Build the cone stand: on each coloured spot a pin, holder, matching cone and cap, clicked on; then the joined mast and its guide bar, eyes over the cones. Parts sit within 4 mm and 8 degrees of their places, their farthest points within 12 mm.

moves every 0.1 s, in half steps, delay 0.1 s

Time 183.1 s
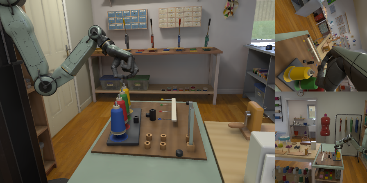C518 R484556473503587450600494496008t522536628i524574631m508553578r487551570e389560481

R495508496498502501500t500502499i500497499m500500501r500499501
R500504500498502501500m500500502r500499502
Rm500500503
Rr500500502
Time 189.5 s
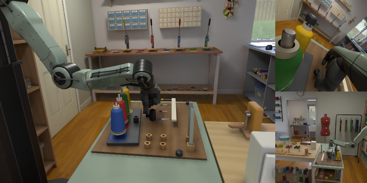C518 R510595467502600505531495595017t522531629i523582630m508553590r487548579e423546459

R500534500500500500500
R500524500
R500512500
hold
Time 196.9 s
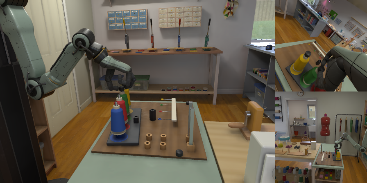C518 R481564455505600501598495520013t522533629i524577630m508553578r487551569e387561469

Rm500500507r500499507
R500490500i500501501m500500506r500499506
R501474502m500500504
R516458509500502500500m500500503
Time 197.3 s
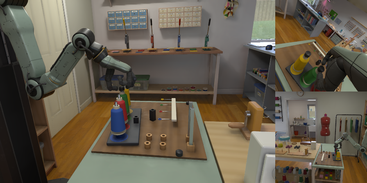C518 R481563455505600501598495520018t522530629i523582630m508552587r487549577e387560469

R540450519500504500500
R565466531500508500500
R580502539500510500500
R588530544500510500500
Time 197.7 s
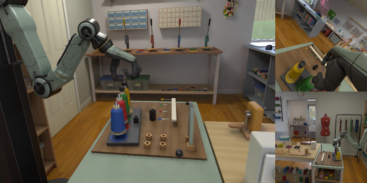C518 R489555459505600501598495517018t522530629i523582631m508552589r487548579e398558467

R589542545500510500500
R588544544501510497500
R588544544501510497500
R590544543501512497500
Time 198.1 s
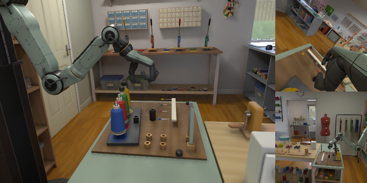C518 R508563469504600501599496509018t522530629i523582631m508552589r487548579e407555470

R590544543501512497500
R588546544499510498500
R588544544498510497500
R587544542499510496500
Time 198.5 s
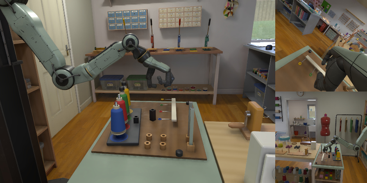C518 R528572479503600500600497501018t522530629i523582631m508552589r487548579e417551475

R588544544501510497500
R584544542501510497500
R577540537499510496500
R570536535499508496500
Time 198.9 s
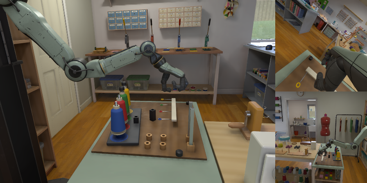C518 R547581489504600500600496494018t522530629i523582631m508552589r487548579e430543480

R561530529501508497500
R553526524501508497500
R547526519501506497500
R535528515
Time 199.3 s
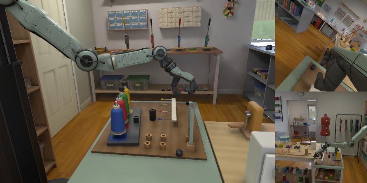C518 R561588496504600500599496487018t522530629i523582631m508552589r487548579e442532484

R521528510499502498500
R508522504
R502512499
R499506498
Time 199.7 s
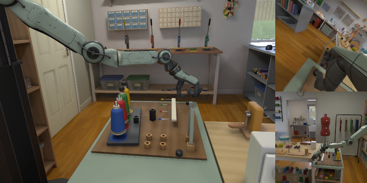C518 R566593498505600499599495486018t522530629i523582631m508552589r487548579e448525487

hold
R499502498
hold
hold
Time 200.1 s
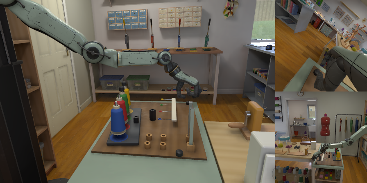C518 R566594498505600499599495486018t522530629i523582631m508552589r487548579e448525486

R500502500
R500514500
R500526500
R500532500
R500532500
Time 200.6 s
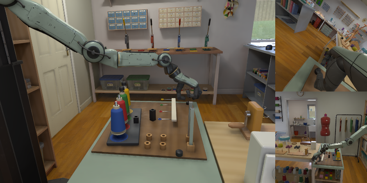C518 R566597498505600499599495486018t522530629i523582631m508552589r487548579e449524487

R500524500
R499514498
hold
hold
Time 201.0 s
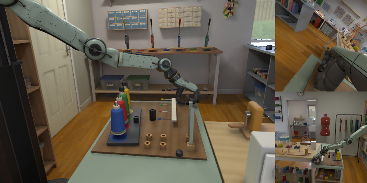C518 R566603498505600499599495486018t522530629i523582631m508552589r487548579e451522487

hold
Rt500504500i500496500
Rt500505500i501495500
Ri501495500
Ri501495500
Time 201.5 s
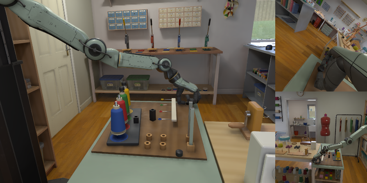C518 R566603498505600499599495486015t522532629i523580631m508552589r487548579e451522487

Ri500495500
Rt500501500i500495500
Rt500499499i500499499
Rt500501499i500498498m500500496r500500497
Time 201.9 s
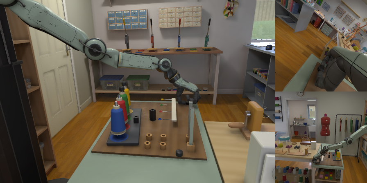C518 R566603498505600499599495486009t522535629i524574631m508552589r487548579e451522487

Rr500500496
Rt500504499i500496499
Rm500500496r500500497
Rm500500496r500500497
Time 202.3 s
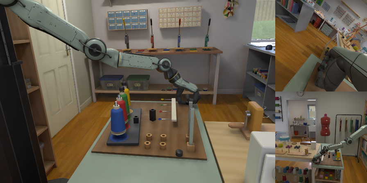C518 R566603498505600499599495486009t522535628i524574630m508553586r487549576e451522487

Rm500500496r500500497
R500490500i501496498m500500496r500501497
R500474500
R495458496
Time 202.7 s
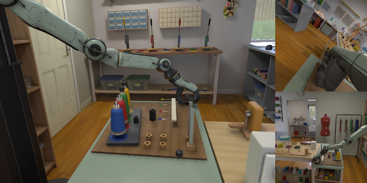C518 R566602498505600499599495486008t522536628i524574631m508553581r487549572e450522487

R486446490m500501498r500501498
R481440486
R471444479
R458454471
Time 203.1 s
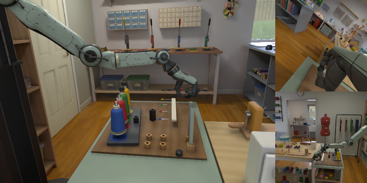C518 R563591496506600499599494486009t522536628i524574630m508553578r487550570e445529485

R449460465501498502500
R439462457
R429468449500498500500
R423470444
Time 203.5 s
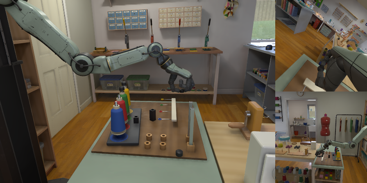C518 R553581488506600500599494486009t522536628i524574630m508554578r487550569e434539481

R419470442499496503500
R416468438
R416470438499498503500
R415470440499498503500
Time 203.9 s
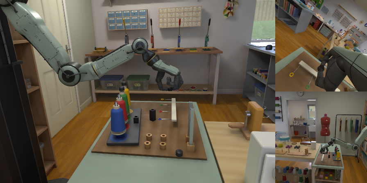C518 R535574475506600500599494488009t522536628i524574630m508554578r487550569e421549475

R415470440
R416468438501498502500
R416468438501496502500
R415468440
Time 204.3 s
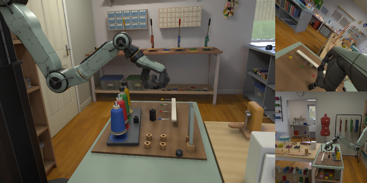C518 R517567462507600500599493490009t522536628i524574630m508554578r487550569e409554470

R415468440499498503500
R416468438499498503500
R418468437499498503500
R419470439499498503500
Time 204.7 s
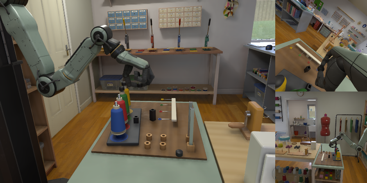C518 R499559449507600500599493492009t522536628i524574630m508554578r487550569e400557466

R425472444499498503500
R441484456
R460500469499498503500
R478508481
